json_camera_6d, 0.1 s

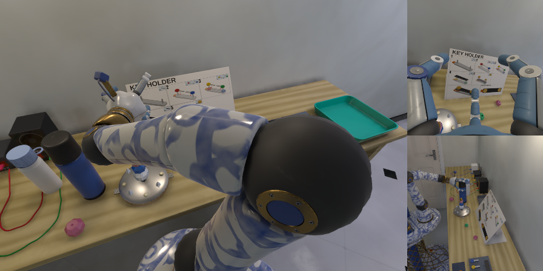R -194 -124 569, -5 -56 82, 99 9 12, 99, tips 0 -61 147, 48 28 147, -48 28 147. Base. Camera 1563, 0 -71 -70
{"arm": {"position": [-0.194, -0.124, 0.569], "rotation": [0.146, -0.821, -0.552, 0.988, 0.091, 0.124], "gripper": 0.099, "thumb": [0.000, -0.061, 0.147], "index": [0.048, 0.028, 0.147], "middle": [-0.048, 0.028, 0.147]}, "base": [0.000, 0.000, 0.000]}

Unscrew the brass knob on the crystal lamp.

{"arm": {"position": [-0.205, -0.130, 0.611], "rotation": [0.110, -0.854, -0.508, 0.971, -0.017, 0.239], "gripper": 0.081, "thumb": [0.000, -0.053, 0.147], "index": [0.038, 0.022, 0.147], "middle": [-0.039, 0.022, 0.147]}, "base": [0.000, 0.000, 0.000]}
